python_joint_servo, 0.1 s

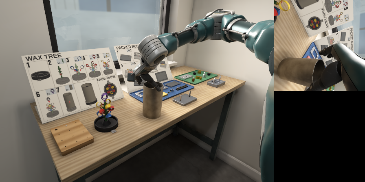R joints 102 49 -110 124 49 -103 73, 488 -237 158, -11 -55 -83, 98 -19 0, 96, tips 15 -12 123, 21 101 126, 4 107 125, -13 107 122, -28 104 102. Torso joints 680. Camera 142 304 414, 55 -73 -41, -79 -61 2
arm.servo_j([1.781, 0.862, -1.919, 2.163, 0.858, -1.796, 1.269])
arm.gripper.move(0.096)
arm.move_thumb(0.015, -0.012, 0.123)
arm.move_index(0.021, 0.101, 0.126)
arm.move_middle(0.004, 0.107, 0.125)
arm.move_ring(-0.013, 0.107, 0.122)
arm.move_little(-0.028, 0.104, 0.102)
torso.move(0.680)

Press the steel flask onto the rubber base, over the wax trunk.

arm.servo_j([1.747, 0.899, -1.947, 2.170, 0.800, -1.763, 1.273])
arm.move_index(0.021, 0.105, 0.124)
arm.move_middle(0.004, 0.106, 0.125)
